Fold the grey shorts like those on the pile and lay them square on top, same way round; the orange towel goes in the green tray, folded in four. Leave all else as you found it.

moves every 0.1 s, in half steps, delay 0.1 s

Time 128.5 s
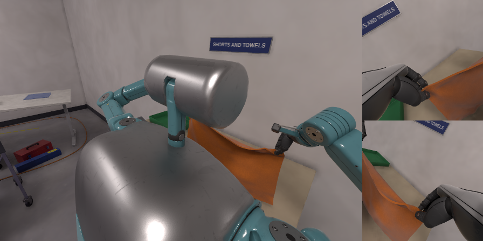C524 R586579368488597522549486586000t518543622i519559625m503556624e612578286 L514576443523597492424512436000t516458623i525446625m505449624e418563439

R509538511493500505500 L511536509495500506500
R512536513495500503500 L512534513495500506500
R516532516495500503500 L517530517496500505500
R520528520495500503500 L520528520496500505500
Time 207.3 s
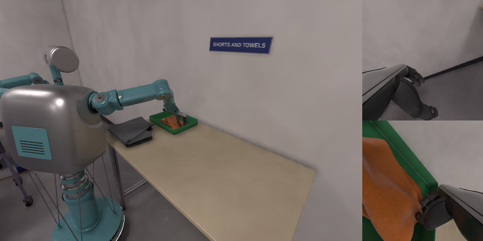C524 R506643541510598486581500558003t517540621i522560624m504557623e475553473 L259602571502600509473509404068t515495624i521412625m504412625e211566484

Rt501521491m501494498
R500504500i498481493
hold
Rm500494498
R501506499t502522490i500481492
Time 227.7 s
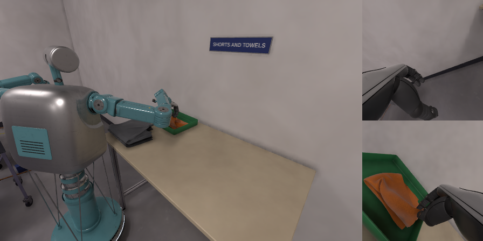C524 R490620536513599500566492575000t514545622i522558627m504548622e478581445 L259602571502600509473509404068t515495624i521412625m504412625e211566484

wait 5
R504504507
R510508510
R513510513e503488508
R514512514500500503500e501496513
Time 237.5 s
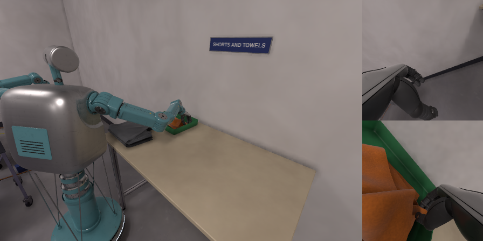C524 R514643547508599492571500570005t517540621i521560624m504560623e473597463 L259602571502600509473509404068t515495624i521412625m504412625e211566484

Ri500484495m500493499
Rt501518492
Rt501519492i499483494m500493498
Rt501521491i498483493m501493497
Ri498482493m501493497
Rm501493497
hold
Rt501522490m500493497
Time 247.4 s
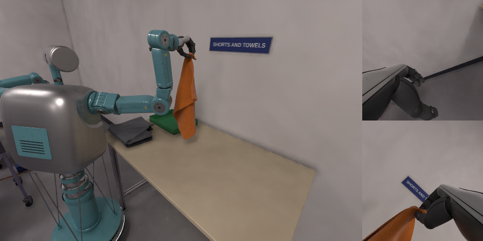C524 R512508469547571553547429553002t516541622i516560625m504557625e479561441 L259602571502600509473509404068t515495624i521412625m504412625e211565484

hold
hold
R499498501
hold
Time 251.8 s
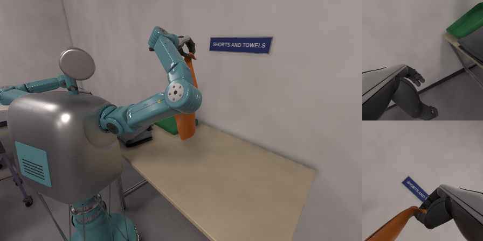C524 R511508469547571553546429554002t516541622i516560625m504557625e504533375 L327602548504600508453509412068t515495624i521412625m504412625e260566475

R471498543503496499500 B492486490
R472500542501496498500 B493487491
R473502542500496500500 B493487491
R471498541500496500500 B492487491
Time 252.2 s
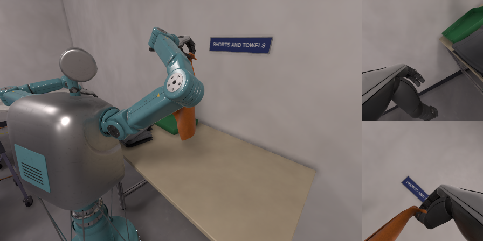C524 R512508469547571553546429553002t516541622i516560625m504557625e504525370 L336602544504600508450509414068t515495624i521412625m504412625e266566473

R473498538500494500500 B492488491
R475500536 B493489492
R474500538502496501500 B494489492
R477500538 B494489492
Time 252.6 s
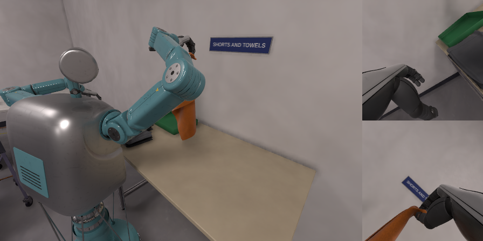C524 R511508469547571553546430554002t516541622i516560625m504557625e503518366 L343602540504600508448509415068t515495624i521412625m504412625e272566471

R480500532500496500500 B494489492
R479498530501496498500 B494490493
R479500532 B494491494
R480500530500498500500 B494491494
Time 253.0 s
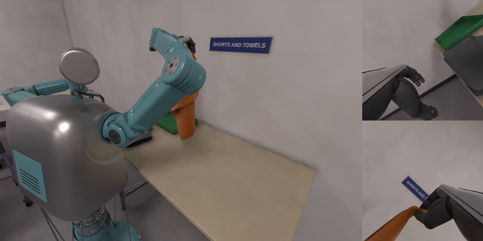C524 R512508469547571553546429553002t516541622i516560625m504557625e503514364 L350602537504600508446509416068t515495624i521412625m504412625e277566469

R482500527500496500500 B495491494
R484500523 B496492494
R486500524 B496493495
R484498523500498500500 B496494495
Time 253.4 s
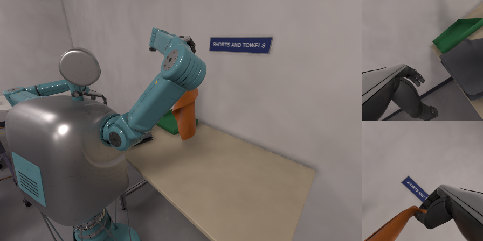C524 R512508469547571553546429554002t516541622i516560625m504557625e502510363 L355602534504600508444509417068t515495624i521412625m504412625e281566467

R484498519 B496494496
R488500516 B497494496
R491500514503498499500 B497495497
R493500514 B498496497
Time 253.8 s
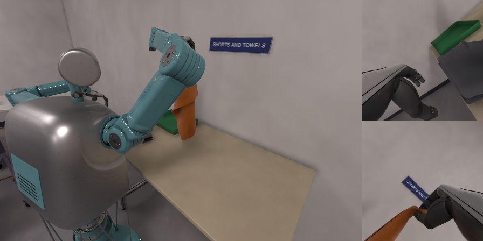C524 R512508469547571553547429553002t516541622i516560625m504557625e502508362 L359602532505600508443509418068t515495624i521412625m504412625e284566466

R492500512500498500500 B498497498
R493500510 B498498498
R495500506 B499498498
hold
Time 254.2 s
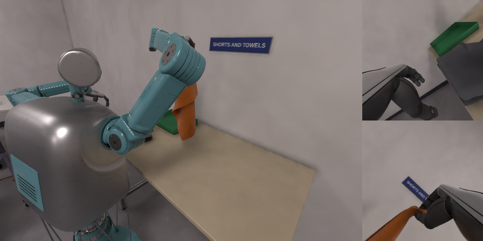C524 R511508469546571553546429554002t516541622i516560625m504557625e502507362 L360602531505600507443509419068t515495624i521412625m504412625e285566465

R499500502
hold
hold
hold
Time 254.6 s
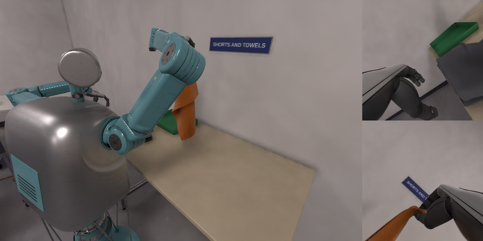C524 R511508469547571553546429554002t516541622i516560625m504557625e502507362 L361602531505600507442509419068t515495624i521412625m504412625e286566465

hold
hold
hold
E507494
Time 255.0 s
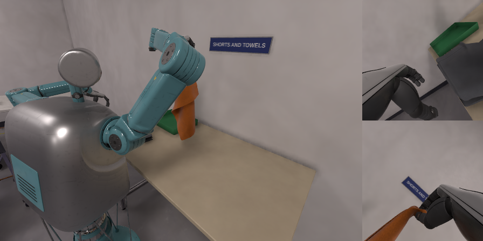C524 R511508469547571553546429553002t516541622i516560625m504557625e501506362 L361602531505600507442509419068t515495624i521412625m504412625e286566465

E530477
E561453
E588432
E599423
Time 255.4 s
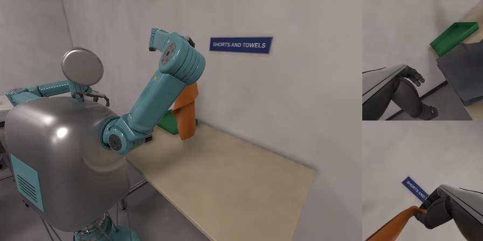C524 R511508469547571553546429553002t516541622i516560625m504557625e501506362 L361602531505600507442509419068t515495624i521412625m504412625e286566465

E589431
E561453
hold
hold
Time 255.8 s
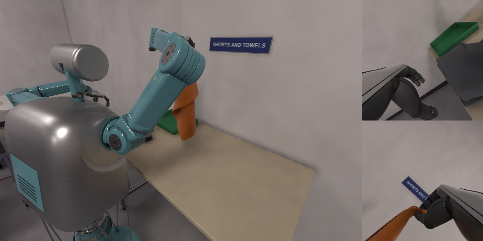C524 R511508469547571553546429553002t516541622i516560625m504557625e501506362 L361602531505600507442509419068t515495624i521412625m504412625e286566465

hold
hold
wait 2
E499500
E486502
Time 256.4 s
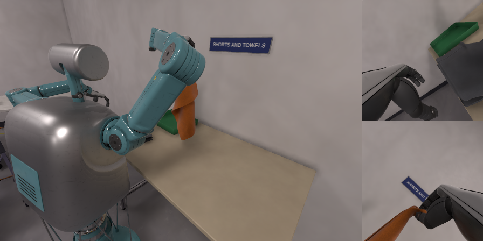C524 R511508469547571553546429553002t516541622i516560625m504557625e501507362 L361602531505600507442509419068t515495624i521412625m504412625e286566465

E461504
E437507
E429507
E443506
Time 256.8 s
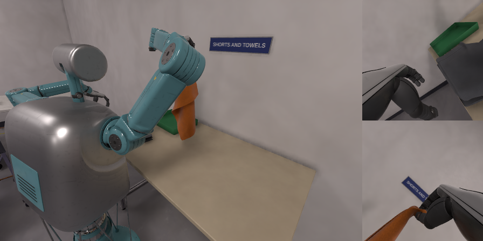C524 R511508469547571553546429553002t516541622i516560625m504557625e501506362 L361602531505600507442509419068t515495624i521412625m504412625e286566465

hold
hold
hold
hold
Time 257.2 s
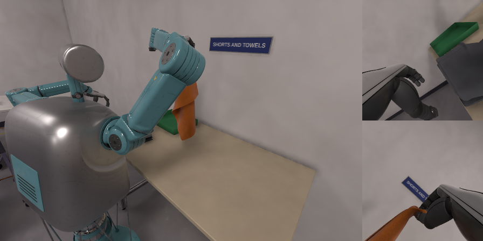C524 R511508469547571553546429553002t516541622i516560625m504557625e501506362 L361602531505600507442509419068t515495624i521412625m504412625e286566465

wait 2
L504498498
L526494492502506497500
L550488483506512492500t500498500i500502500
L564484478507514490500t500499500i500501500m500501500
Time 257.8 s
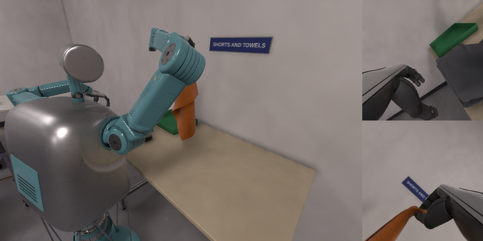C524 R511508469547571553546429553002t516541622i516560625m504557625e501506362 L363601530506600508441510420068t515495624i521412625m504412625e286566466

L570482478509516492500t500499500i500501500m500500501
L574482476509516492500t500499500m500501500
L576482472508518489500i500501500
L579480472508518489500m500502500
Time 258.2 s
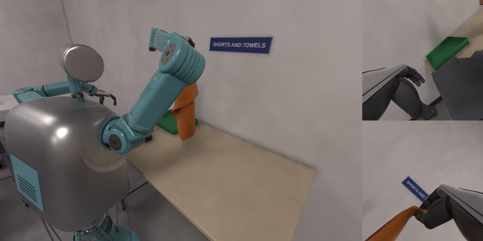C524 R511508469547571553546429553002t516541622i516560625m504557625e501506362 L378597525513598513433519428066t515494624i521413625m504412625e290566472

L581480473510520487500t500498500i500502500m500502500
L582482474510520487500
L581482473511522486500t500499500m501500500
L581482473511522486500t500499500m500501500e541500536
